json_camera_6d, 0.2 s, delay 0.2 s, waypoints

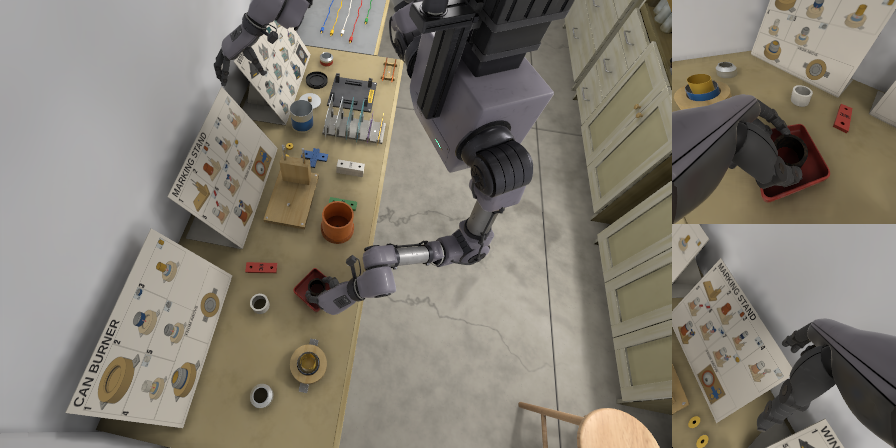R -271 -430 1097, -2 48 88, -95 26 -16, 96, tips 15 -12 123, 26 105 124, 5 106 125, -16 106 122, -40 102 103. L -54 191 1116, -44 -10 89, 70 -66 27, 31, tips 15 -14 125, 23 -75 126, 5 -45 63, -12 -43 56, -28 -40 51. Base. Camera 1108, 2 -48 -88
{"right": {"position": [-0.271, -0.430, 1.097], "rotation": [0.305, 0.838, -0.451, -0.952, 0.261, -0.160], "gripper": 0.096, "thumb": [0.015, -0.012, 0.123], "index": [0.026, 0.105, 0.124], "middle": [0.005, 0.106, 0.125], "ring": [-0.016, 0.106, 0.122], "little": [-0.040, 0.102, 0.103]}, "left": {"position": [-0.054, 0.191, 1.116], "rotation": [-0.564, -0.741, -0.364, 0.696, -0.664, 0.274], "gripper": 0.031, "thumb": [0.015, -0.014, 0.125], "index": [0.023, -0.075, 0.126], "middle": [0.005, -0.045, 0.063], "ring": [-0.012, -0.043, 0.056], "little": [-0.028, -0.040, 0.051]}, "base": [0.000, 0.000, 0.000]}

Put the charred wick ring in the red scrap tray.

{"right": {"position": [-0.271, -0.430, 1.096], "rotation": [0.305, 0.838, -0.452, -0.952, 0.261, -0.160], "gripper": 0.096, "thumb": [0.015, -0.012, 0.123], "index": [0.026, 0.105, 0.124], "middle": [0.005, 0.106, 0.125], "ring": [-0.016, 0.106, 0.122], "little": [-0.040, 0.102, 0.103]}, "left": {"position": [-0.054, 0.191, 1.116], "rotation": [-0.564, -0.741, -0.364, 0.696, -0.664, 0.274], "gripper": 0.039, "thumb": [0.015, -0.007, 0.125], "index": [0.024, -0.082, 0.126], "middle": [0.005, -0.044, 0.064], "ring": [-0.012, -0.042, 0.057], "little": [-0.027, -0.039, 0.051]}, "base": [0.000, 0.000, 0.000]}
